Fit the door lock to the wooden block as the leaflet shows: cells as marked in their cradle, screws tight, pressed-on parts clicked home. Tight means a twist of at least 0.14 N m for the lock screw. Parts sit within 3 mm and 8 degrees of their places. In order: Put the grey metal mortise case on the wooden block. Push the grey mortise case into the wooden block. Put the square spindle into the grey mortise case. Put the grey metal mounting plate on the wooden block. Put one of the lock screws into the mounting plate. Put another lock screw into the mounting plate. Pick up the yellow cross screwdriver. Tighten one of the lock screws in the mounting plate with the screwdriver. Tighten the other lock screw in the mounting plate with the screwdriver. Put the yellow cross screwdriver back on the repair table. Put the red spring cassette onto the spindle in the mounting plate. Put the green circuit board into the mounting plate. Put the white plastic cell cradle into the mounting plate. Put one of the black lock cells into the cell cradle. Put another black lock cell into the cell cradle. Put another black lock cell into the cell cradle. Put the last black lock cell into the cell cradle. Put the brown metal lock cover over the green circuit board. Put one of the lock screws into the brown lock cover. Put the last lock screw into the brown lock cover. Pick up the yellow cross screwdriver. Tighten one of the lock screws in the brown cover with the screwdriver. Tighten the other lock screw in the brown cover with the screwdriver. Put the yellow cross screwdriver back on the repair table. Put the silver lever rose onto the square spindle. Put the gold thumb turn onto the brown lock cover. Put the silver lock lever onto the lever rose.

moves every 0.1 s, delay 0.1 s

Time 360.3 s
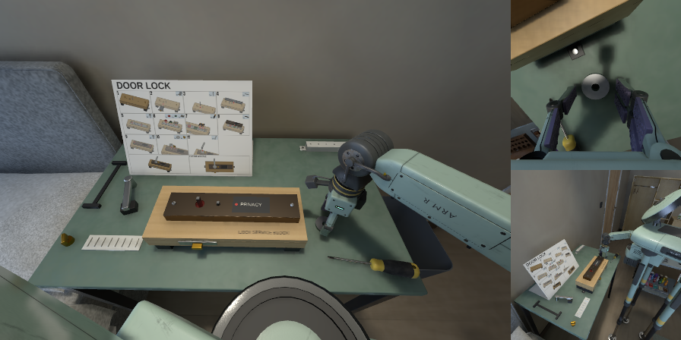C548 R550625318499600500541500591064e595557240 E522548

R500509500
hold
hold
R500500500500500500460
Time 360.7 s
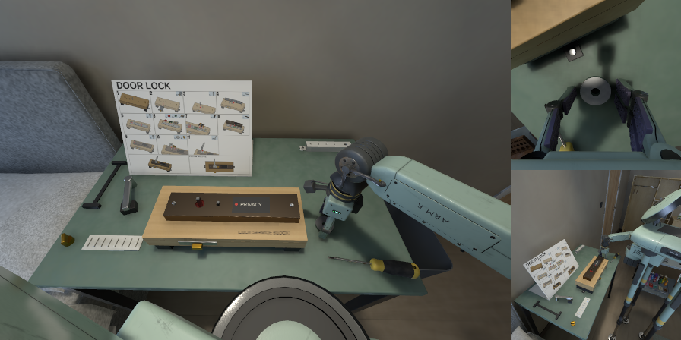C548 R550627318499600500541500591064e595558240 E522548

R500500500500500500460
R500500500500500500460
R500500500500500500460
R500500500500500500460
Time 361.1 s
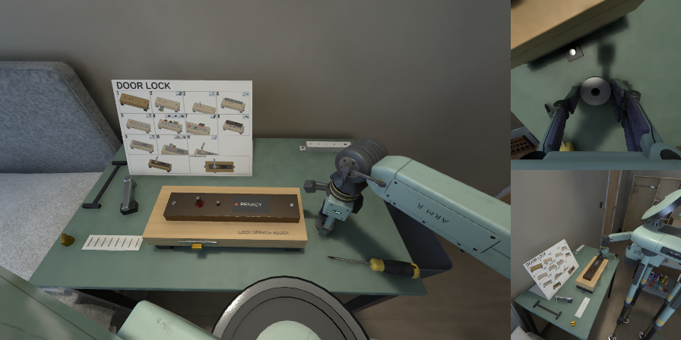C548 R550627318499600500541500591046e595558240 E522548

R500500500500500500490
R500500500500500500490
R500500500500500500490
hold
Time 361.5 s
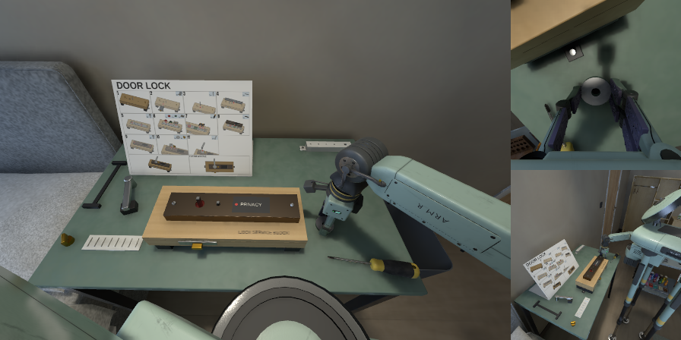C548 R550627318499600500541500591045e595558240 E522548

hold
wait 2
R500490500
R500479500
R498465500
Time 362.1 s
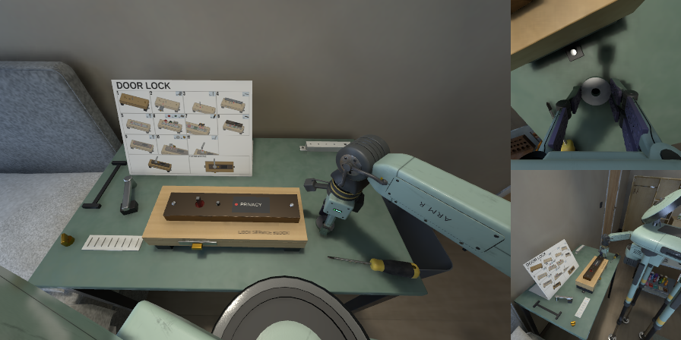C548 R550621318500600500541500591045e595556240 E522548

R495456500
R489451500
R480451500
R466458501
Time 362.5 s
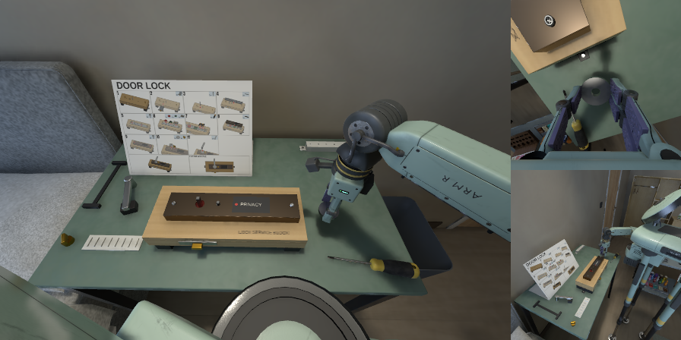C548 R545602318500600501541499591045e592546241 E522548

R453468501e495485534
R444476501499501500500e495488544
R441481500e493492552
R438482500500502501500e488492558
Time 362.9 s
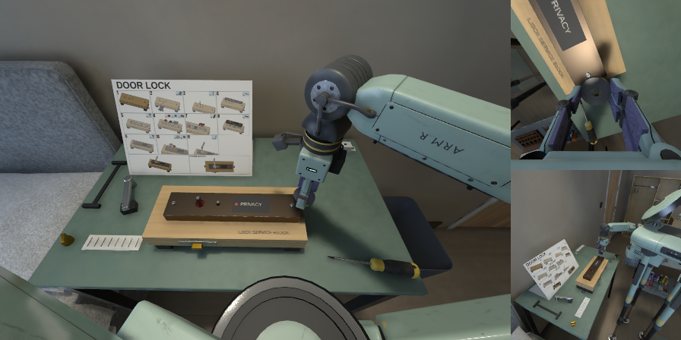C548 R522591319500600500542500591045e589539259 E522548

R439482500500504501500e483494561
R440482500500504501500e477496564
R440483501500504501500e470498566
R439483501500504501500e462498566
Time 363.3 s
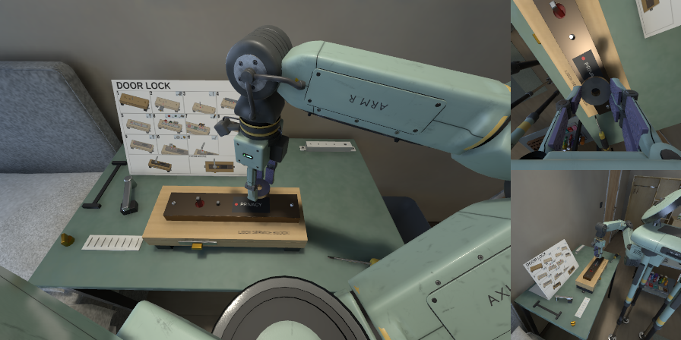C548 R496583319500600500547499588045e579537286 E522548

R441484500500504501500e457493556
R445491500500503501500e456496549
R451501500500503501500e458505545
R466515500e471516535
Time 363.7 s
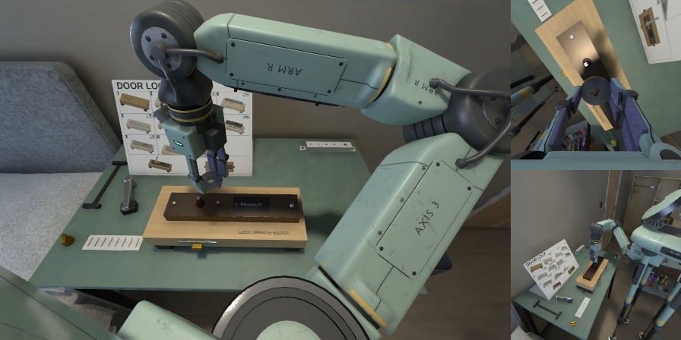C548 R472579319500600500551500586045e560536309 E522548

R481525500500501501500e486517521
R493526500
R499521500
R500512500
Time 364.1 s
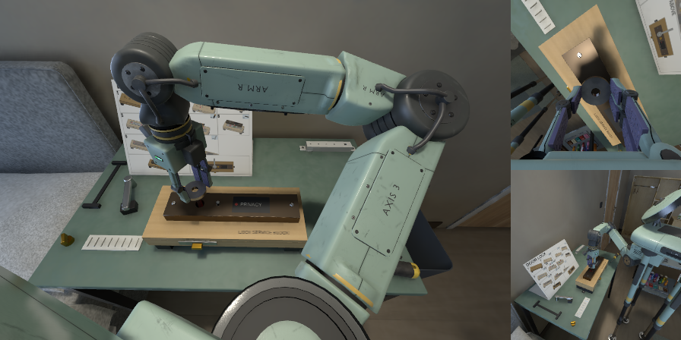C548 R467589319500600500552500585045e557541315 E522548

hold
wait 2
R501501500
R500502499500500499500
R500504499
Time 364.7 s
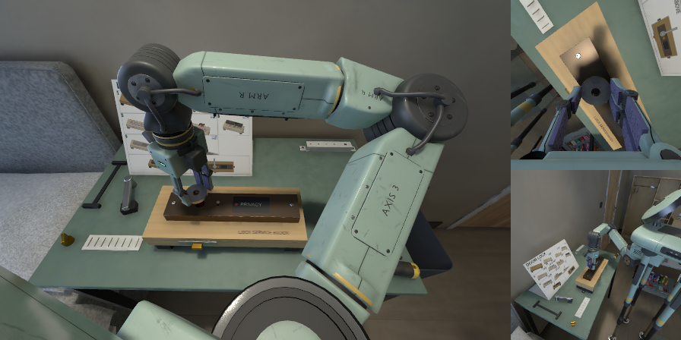C548 R467590319500600500552500585045e557541315 E522548

R500505500
R500505500
R500505500
R500505500
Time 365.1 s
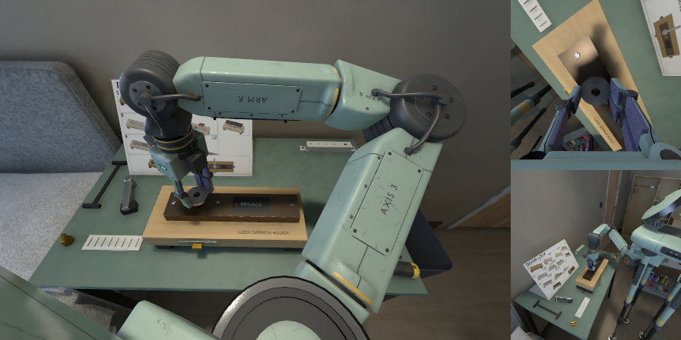C548 R467592319500600500552500585045e557542315 E522548

R500506500
R500506500
R500505500
R500505500
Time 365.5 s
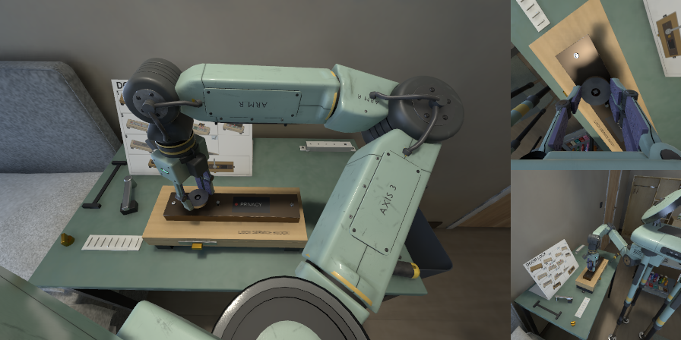C548 R467595319500600500552500585045e557543316 E522548

R500505500
R500506500
R500506500
R500505500
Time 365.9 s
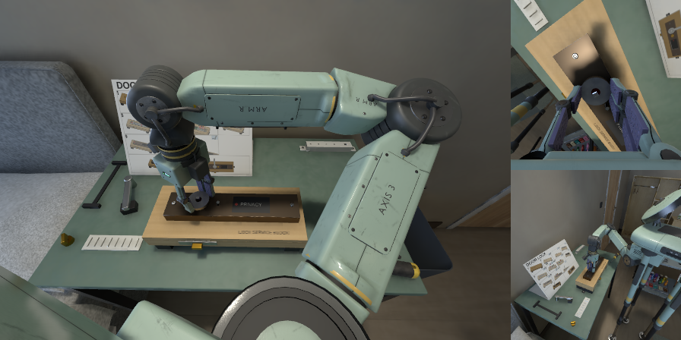C548 R467597319500600500552500585045e557544316 E522548

R500505500
R500505500
R500505500
R500500500
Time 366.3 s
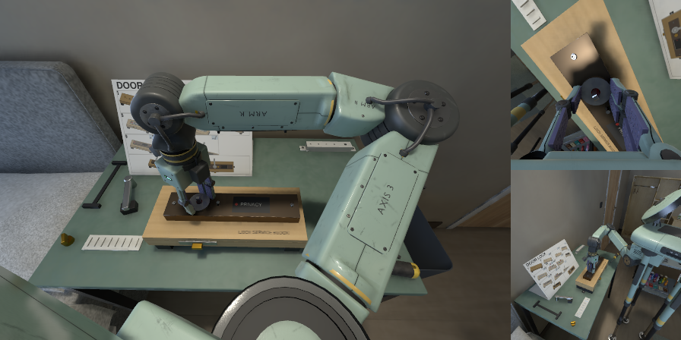C548 R467599319500600500552500585045e557545316 E522548

hold
hold
hold
hold
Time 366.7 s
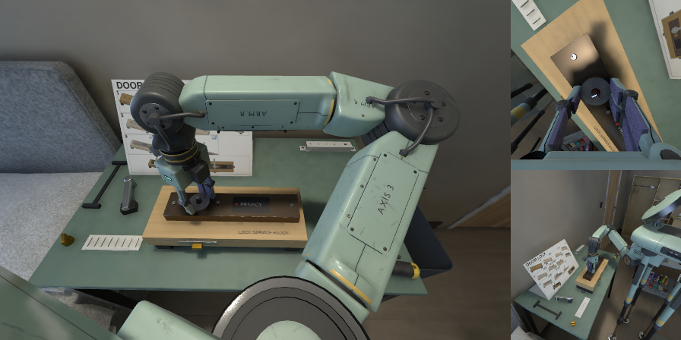C548 R467599319500600500552500585045e557544316 E522548

hold
R500503500
R500505500
R500507500
R500509500
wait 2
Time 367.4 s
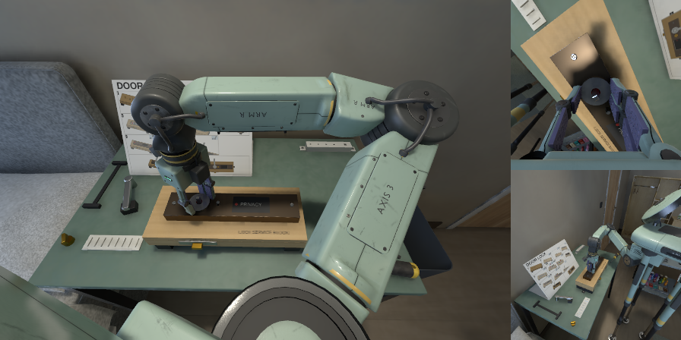C548 R467599319500600500552500585045e557545317 E522548

R501503500
R501499500
R501498500
hold
hold
R500500500500500500500
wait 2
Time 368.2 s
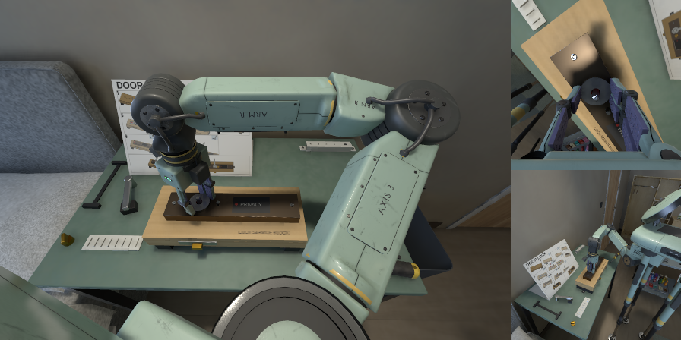C548 R467599319500600500552500585045e557544316 E522548

hold
R500500500500500500510
R500500500500500500509
hold
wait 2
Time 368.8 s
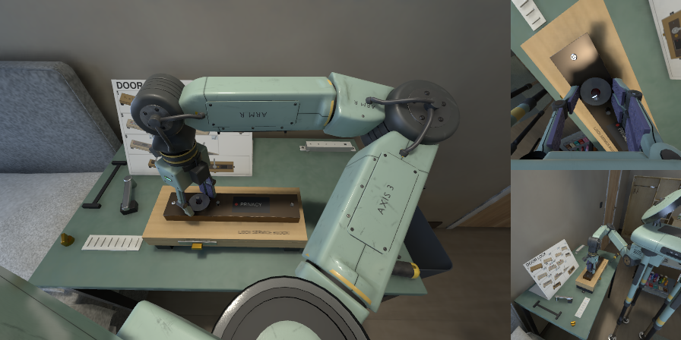C548 R467599319500600500552500585054e557544316 E522548

hold
R501490500
R499480499500501500500
R487474498500502500500
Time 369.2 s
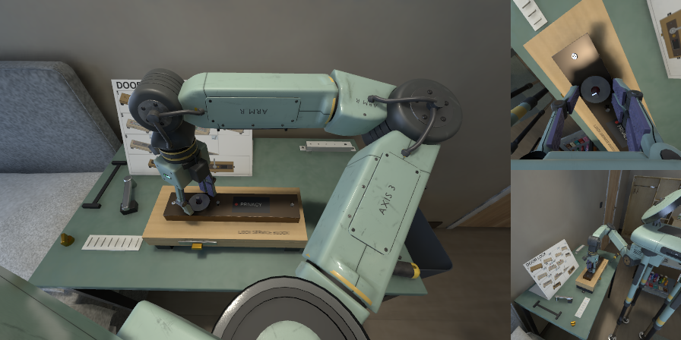C548 R466593318500600500553500585054e557542315 E522548

R473474496500502500484e471487512
R458487494500504499500e456496524
R447502492500505500500e444506531
R442511492500505500500e441504526
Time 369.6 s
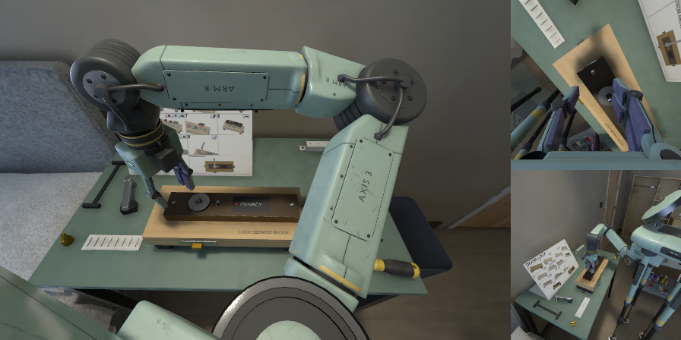C548 R450589316501600500557499582054e539540324 E522548

R440514491500505501500e438512524
R441515491500505501500e439512518
R440516491500506501500e441507511
R441515491501506501500
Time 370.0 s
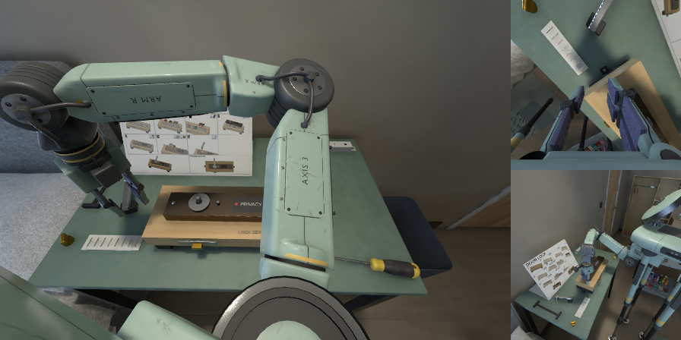C548 R425595312501600499563500577038e512543332 E522548

R440515490501505501500
R440516491500505501500
R440516491500506502500
R444515492501505502500
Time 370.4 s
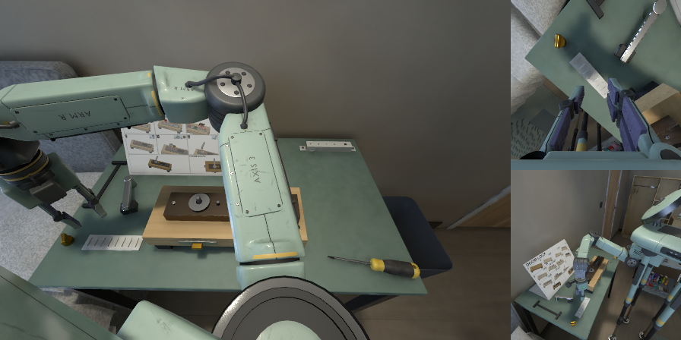C548 R399601308501600499569500572038e486544330 E522548

R447516492501505501500
R455518494501504501500
R465520495500503501500
R480520498500502501500
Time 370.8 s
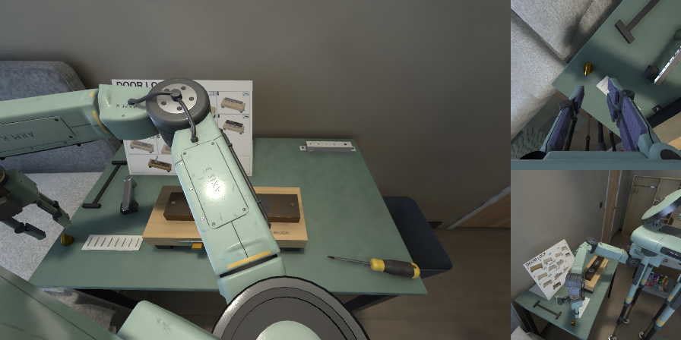C548 R380608305501600500574499568038e467549324 E522548

R492518499
R499512500
R500504500
hold
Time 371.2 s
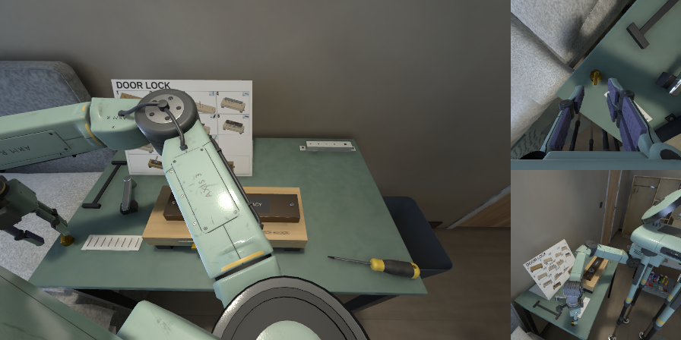C548 R378613305501600500574500567038e466551324 E522548

hold
R498504503500506501488
R496509505501512501500
R496517505500513500500
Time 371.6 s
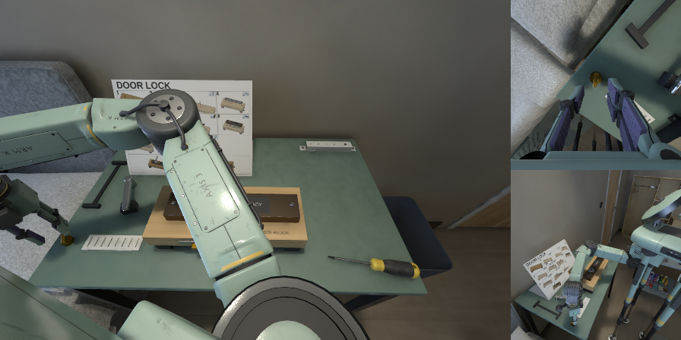C548 R377615306500600500580500561035e465552325 E522548

R497522503500511500500
R499521502500506500500
R500517500
R500510500
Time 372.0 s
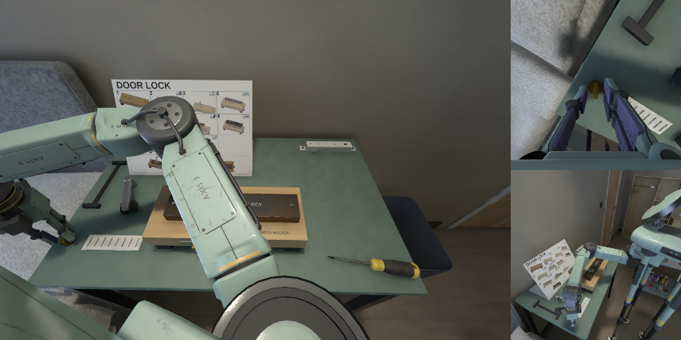C548 R376624307500600500585500552026e464556325 E522548

R500503500
hold
R500500500500500500474
hold
hold
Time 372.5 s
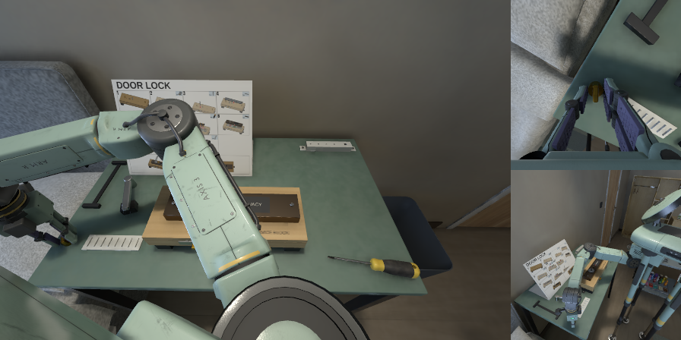C548 R376625307500600500585500552022e464556325 E522548

hold
hold
hold
hold
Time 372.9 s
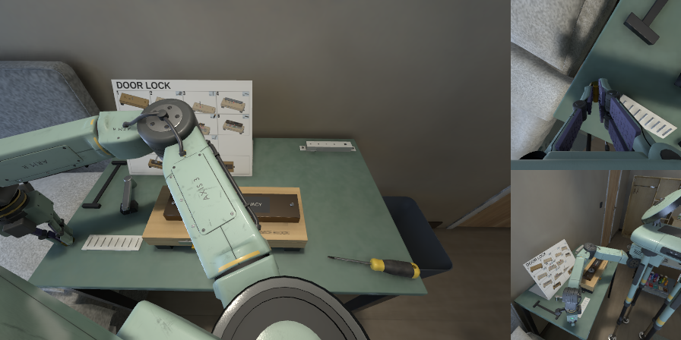C548 R376625307500600500585500552009e464556325 E522548

hold
hold
hold
R503491500
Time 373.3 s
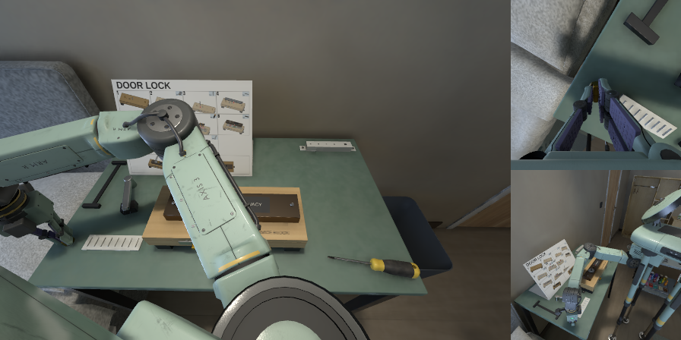C548 R376625307500600500585500552008e464556325 E522548

R508482501500498500500
R522474503500494500500
R537472504500490500500
R549473505500487500500e546488515
